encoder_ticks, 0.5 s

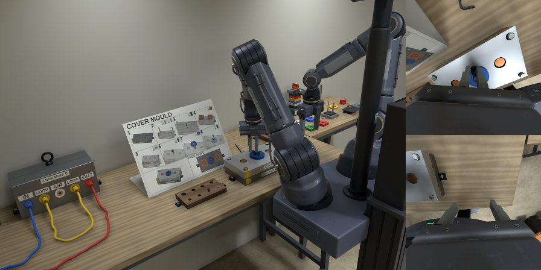R joints -21 10 -2 127 -24 53 34, 319 -157 134, 0 0 -100, 1 -100 0, 77. L joints -21 33 2 109 -27 49 8, 407 79 87, 0 0 -100, -56 -83 0, 14. Torso joints 526. Base. Camera -566 901 732, 78 -47 -41, -54 -84 -7
1813,2157,2021,3491,1779,2646,2430,77,1811,2424,2073,3294,1744,2603,2142,14,526,0,0,2048

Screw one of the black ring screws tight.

1813,2157,2021,3491,1779,2646,2430,77,1681,2423,1896,3300,1859,2570,2742,14,526,0,0,2048
